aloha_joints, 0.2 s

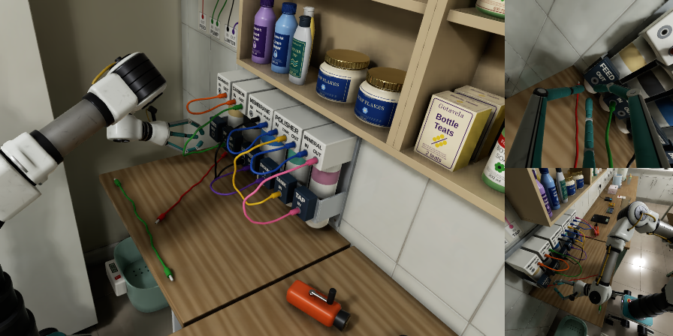R joints 120 -9 -123 93 -139 70 12, 700 173 113, 92 9 -37, 21 -94 28, 22, tips 0 -17 199, 15 9 199, -15 9 199. Torso joints 292. Base. Camera 126 -899 780, 51 67 -54, 82 -57 8
[2.093, -0.152, -2.142, 1.623, -2.423, 1.219, 0.213, 0.13, 0.000, -0.017, 0.199, 0.015, 0.009, 0.199, -0.015, 0.009, 0.199, 0.292, 0.000, 0.000, 0.000]

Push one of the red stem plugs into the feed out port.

[2.076, -0.121, -2.192, 1.607, -2.394, 1.082, 0.071, 0.14, 0.000, -0.020, 0.200, 0.016, 0.010, 0.199, -0.017, 0.010, 0.199, 0.292, 0.000, 0.000, 0.000]
